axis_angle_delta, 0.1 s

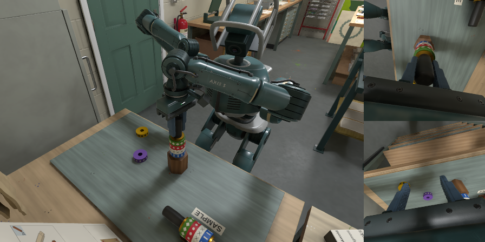R 313 -83 1014, 26 3 -97, -11 99 0, 66. L 474 55 1050, 0 0 -100, 100 -5 0, 31. Base. Camera 820 386 1456, -59 -53 -62, -67 74 0

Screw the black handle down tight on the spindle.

right position: 0.0 0.0 0.0
left position: -0.1 0.0 0.0; rotation: 0.00 0.02 -1.00 26.0; gripper: 1.9
base: 0.0 0.0 0.0
